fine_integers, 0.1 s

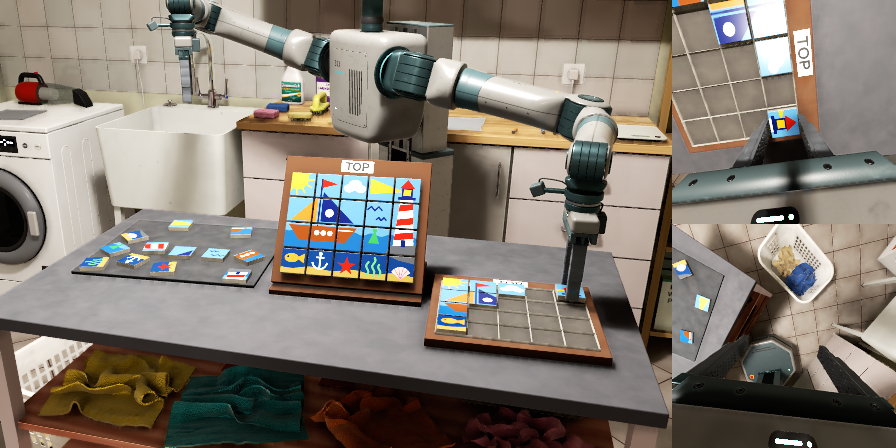R 508 -278 301, 0 0 -100, -35 -94 0, 128. L 126 837 46, 0 -1 -100, -68 -73 1, 51. Base. Camera 1128 1608 610, -48 -81 -35, -86 51 0
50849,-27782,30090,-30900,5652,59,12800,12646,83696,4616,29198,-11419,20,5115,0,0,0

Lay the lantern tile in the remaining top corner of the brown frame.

50836,-27801,30093,-30883,5648,63,12800,12643,83661,3987,29202,-11426,20,4509,2,-10,-1
